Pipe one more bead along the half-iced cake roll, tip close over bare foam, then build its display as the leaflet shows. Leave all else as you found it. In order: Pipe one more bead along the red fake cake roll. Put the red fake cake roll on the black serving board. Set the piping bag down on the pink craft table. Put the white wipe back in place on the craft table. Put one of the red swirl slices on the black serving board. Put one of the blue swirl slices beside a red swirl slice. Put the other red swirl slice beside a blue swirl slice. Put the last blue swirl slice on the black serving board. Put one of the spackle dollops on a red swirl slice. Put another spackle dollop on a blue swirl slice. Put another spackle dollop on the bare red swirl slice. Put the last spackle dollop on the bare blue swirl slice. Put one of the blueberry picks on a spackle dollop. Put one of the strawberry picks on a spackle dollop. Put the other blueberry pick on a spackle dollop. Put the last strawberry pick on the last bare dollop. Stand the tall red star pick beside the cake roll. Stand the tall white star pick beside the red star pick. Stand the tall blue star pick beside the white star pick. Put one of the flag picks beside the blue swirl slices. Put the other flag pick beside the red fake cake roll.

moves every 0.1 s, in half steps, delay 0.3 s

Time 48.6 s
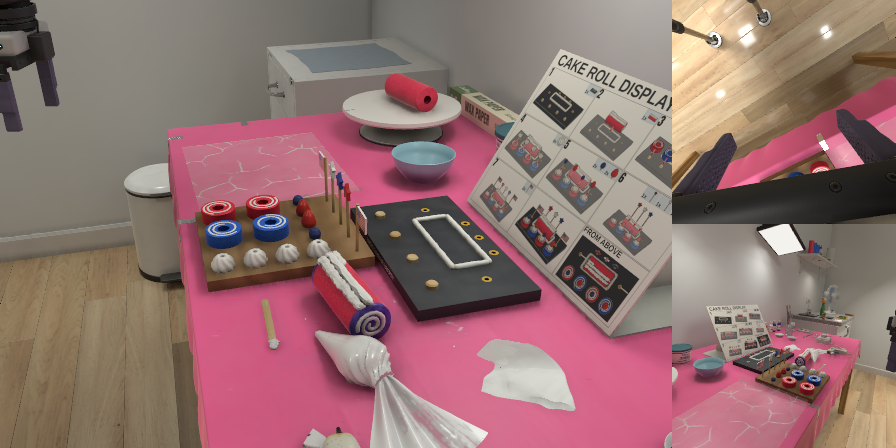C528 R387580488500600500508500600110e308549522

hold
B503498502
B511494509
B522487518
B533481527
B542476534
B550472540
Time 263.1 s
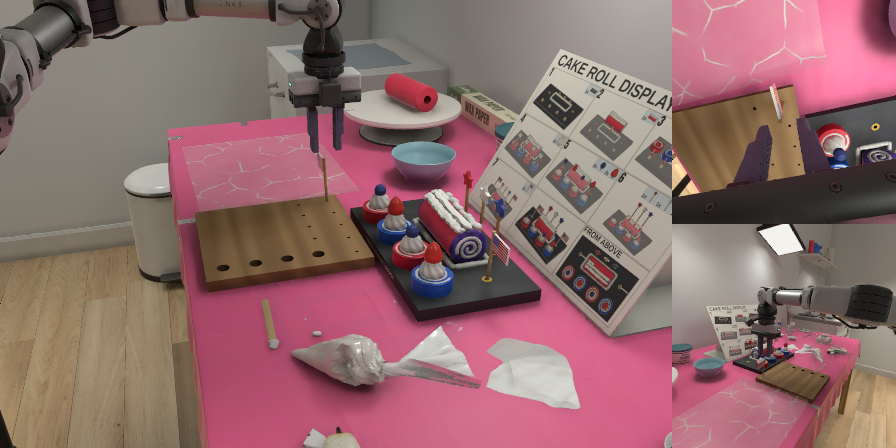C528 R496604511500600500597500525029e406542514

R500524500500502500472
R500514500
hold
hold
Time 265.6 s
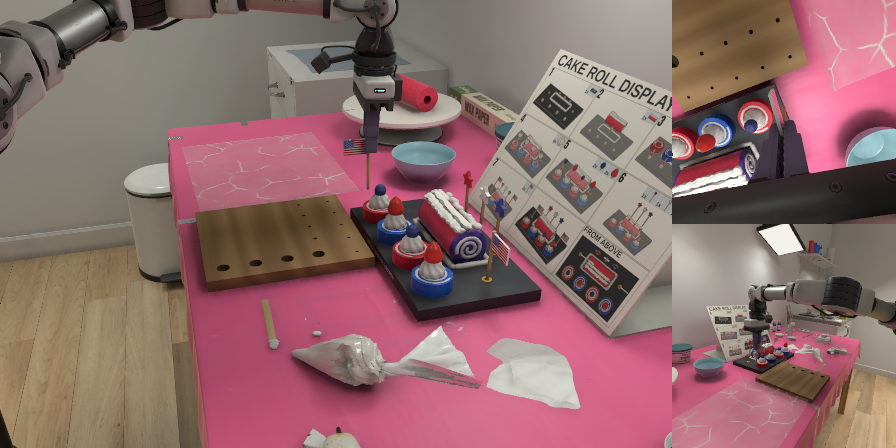C528 R516602507496600499481500598004e426538508

R539492490500416500500
R539492490500416500500
R541494489498414501500
R541494489498416501500e537498478
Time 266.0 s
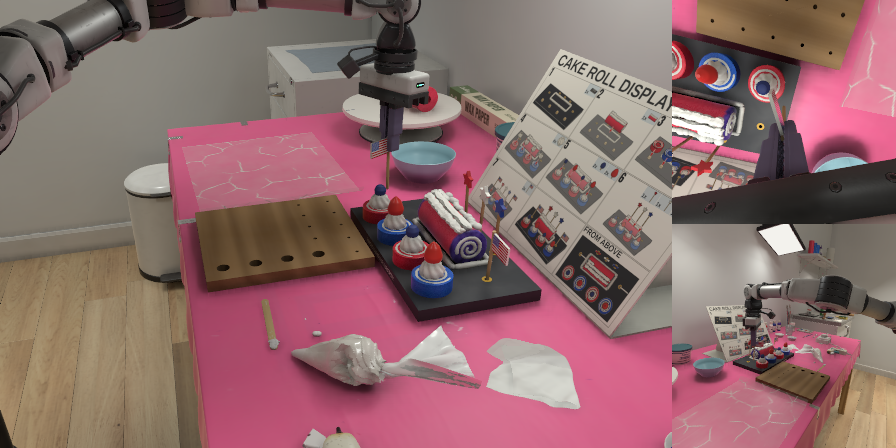C528 R524601505496600496429500570004e434537505

R541494489497416499500e532490478
R540492492497420499500
R531494493497434499500
R521498494499454498500
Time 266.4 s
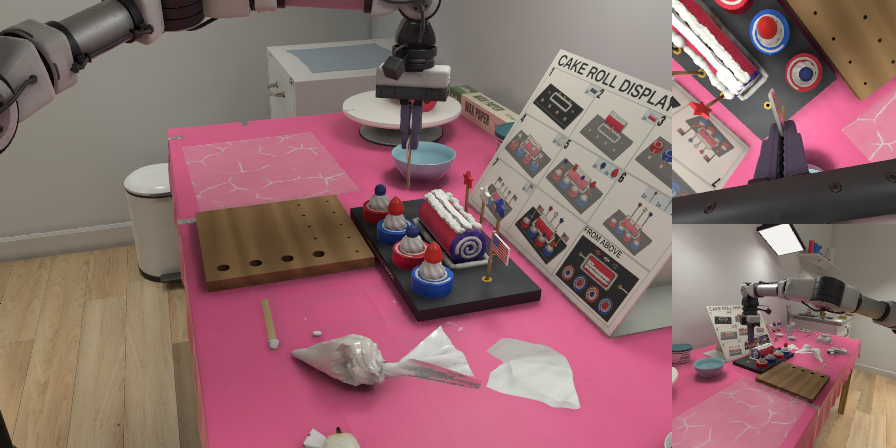C528 R532599503498600494402500518004e442537501

R512500498500476500500
R504498499500490500500
hold
hold
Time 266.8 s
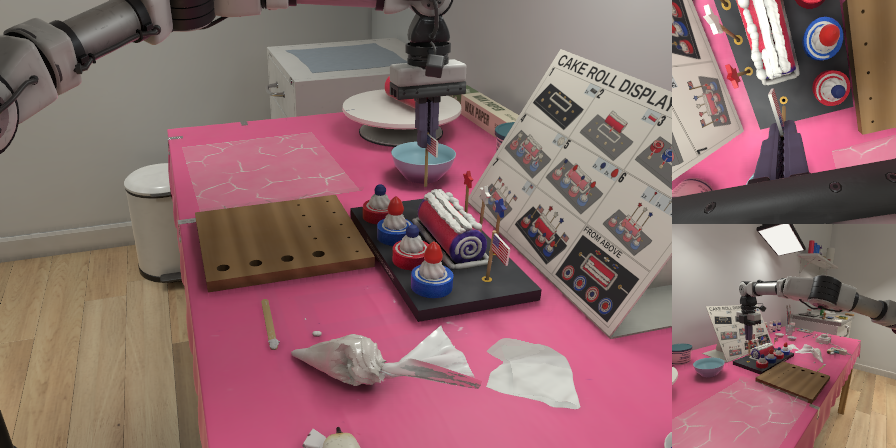C528 R538598502502600493403501477004e446536497

hold
R500518500
R500536500
R498546501
R499542503e503514503
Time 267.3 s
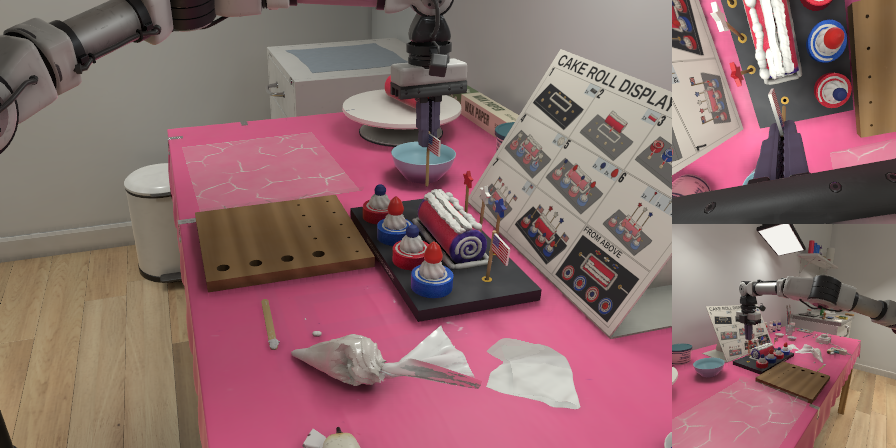C528 R538598502502600493403500475004e446536497

R500532500
R500522500
R500518500
R500520500
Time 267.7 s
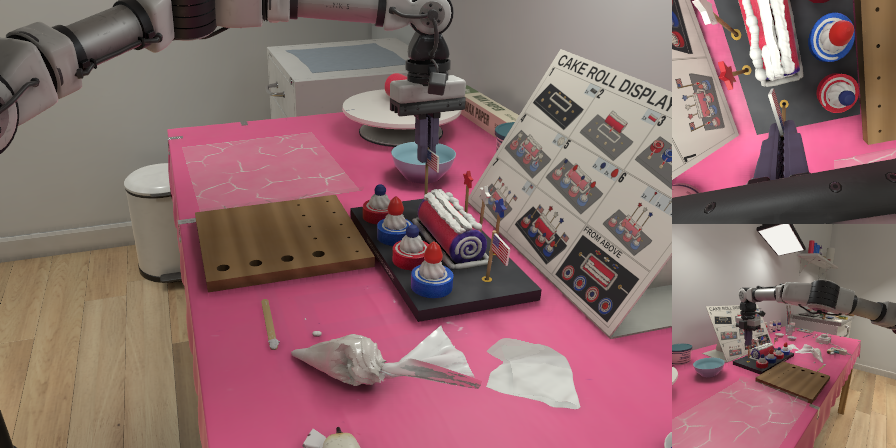C528 R538606502502600493403500475004e446540498

R500522500
R500522500
hold
R500504500
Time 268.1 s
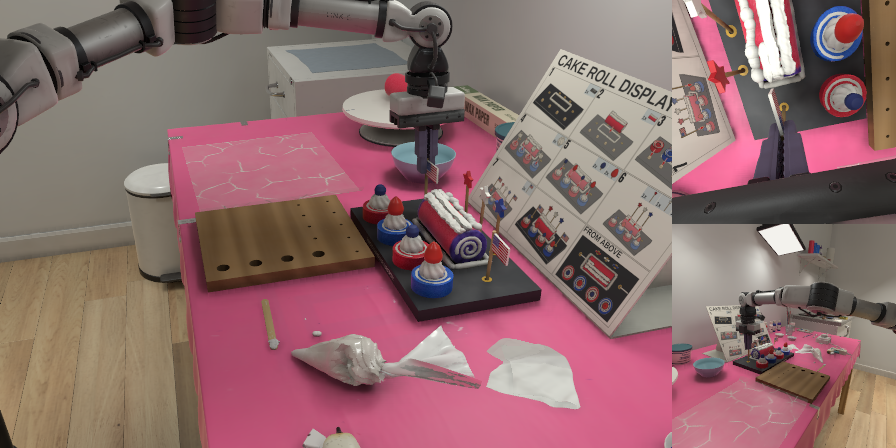C528 R538610502502600493403500475004e447542498

hold
hold
R500500500500500500521
hold
hold
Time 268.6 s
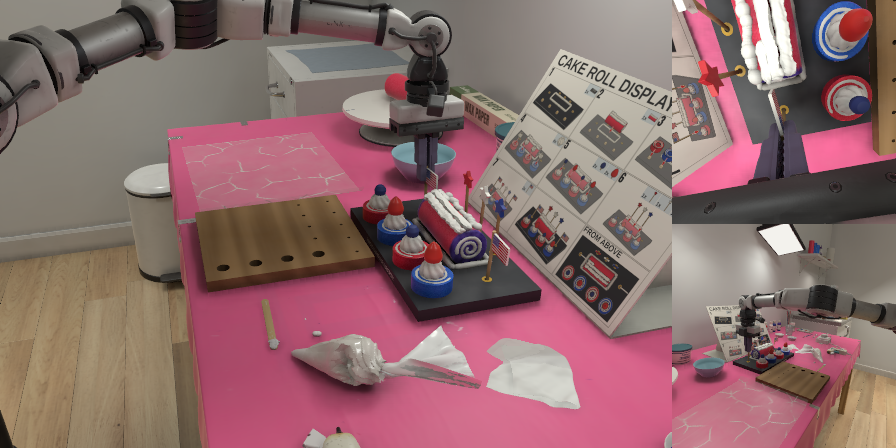C528 R538613502502600493403500475004e447543498

hold
hold
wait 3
R500490500
R500472500
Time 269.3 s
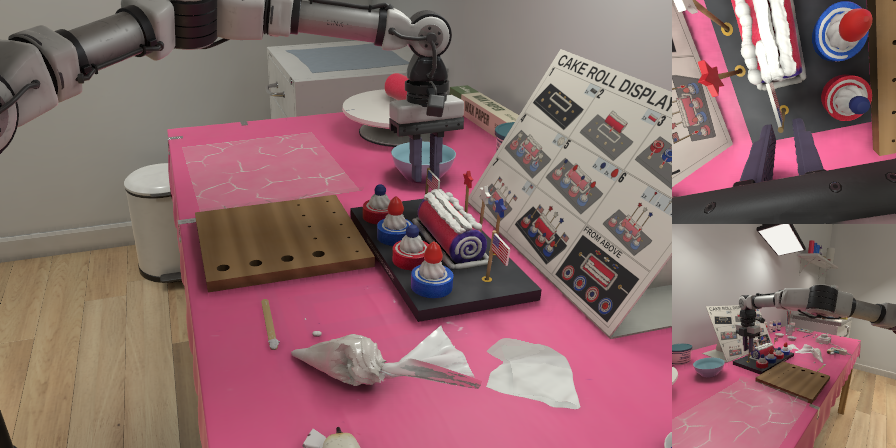C528 R538613502502600493403500475025e447543499

R496454499
R484446497e484464504
R467440491500500500540
R444434486500500500540
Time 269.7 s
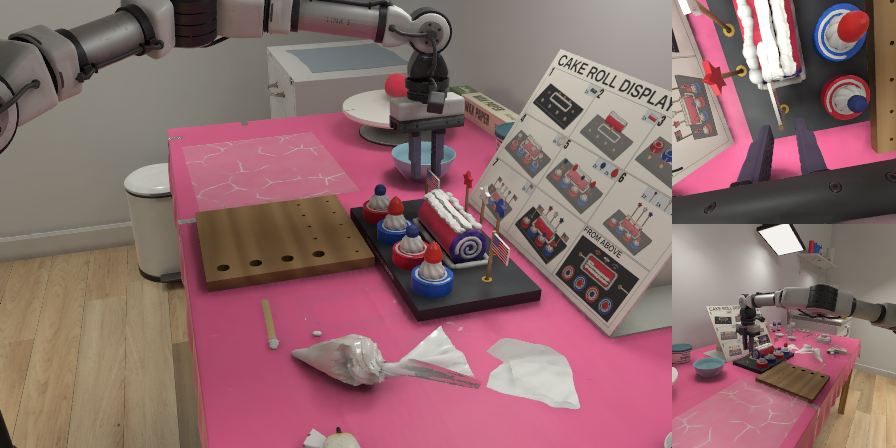C528 R538611502502600493403500475025e447542498

R429430481498500501540
R420432480499500503540
R430442483499500503540e434474524
R448456487500500500528e449486518
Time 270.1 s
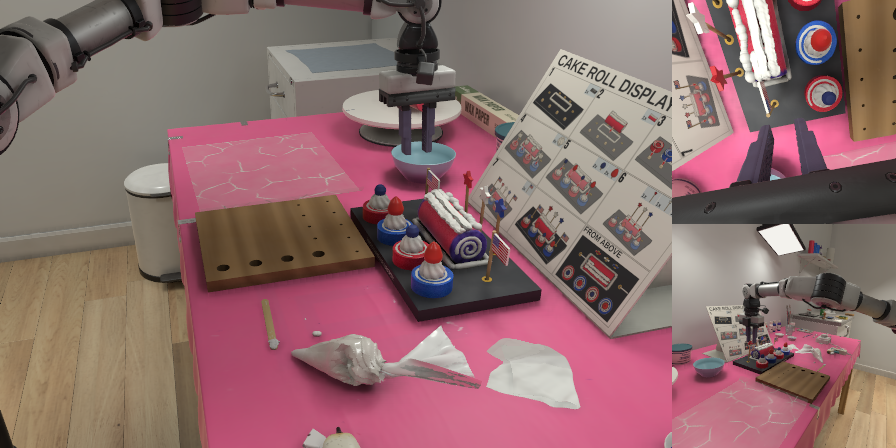C528 R532599500503600493403501475025e440534501

R469474492
R486490497
hold
hold
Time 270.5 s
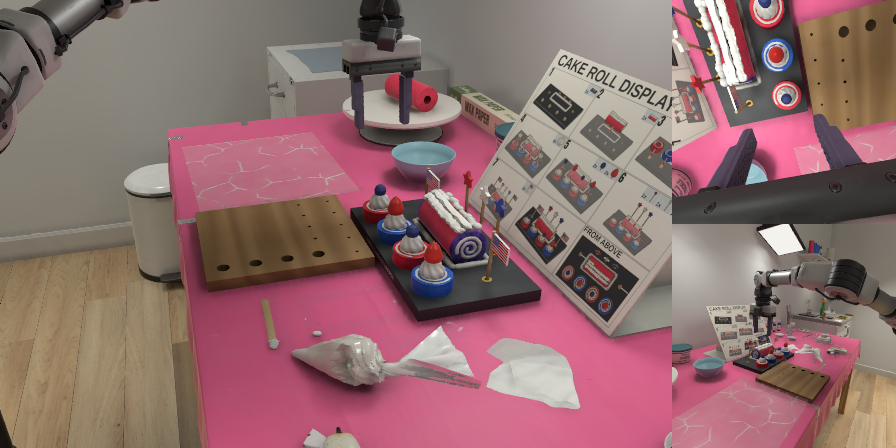C528 R518587497502600493403501475069e426527505

hold
hold
hold
hold
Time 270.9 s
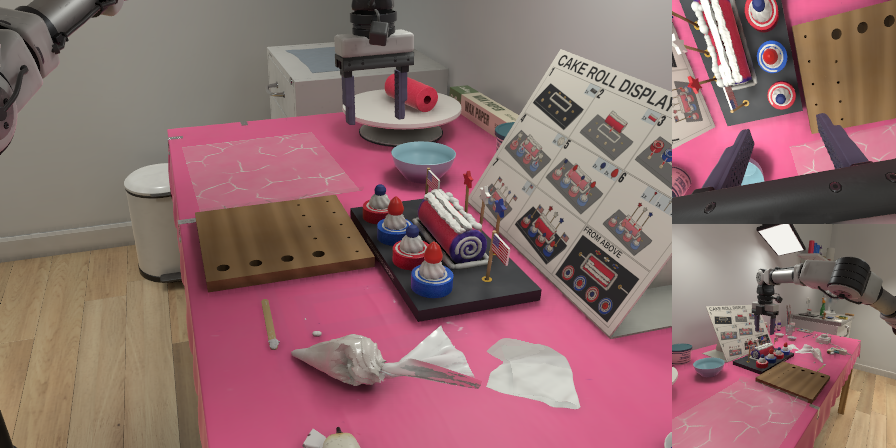C528 R516585496502600493403501475070e424527506

hold
hold
hold
hold
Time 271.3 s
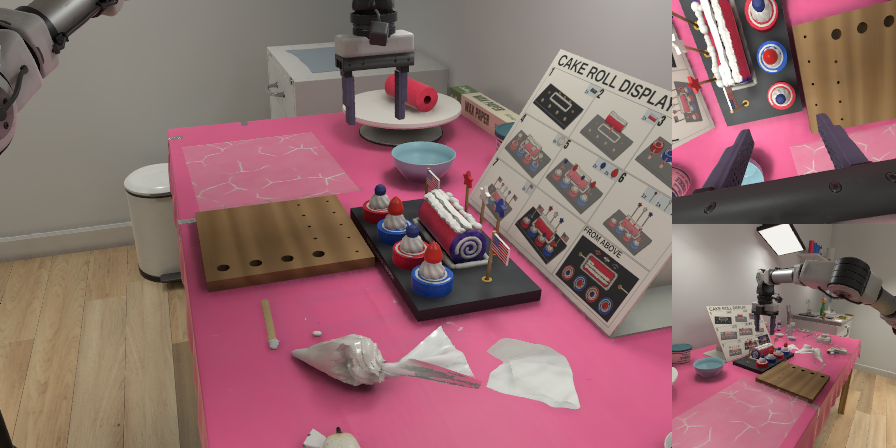C528 R516585496502600493403500475070e424527506

hold
hold
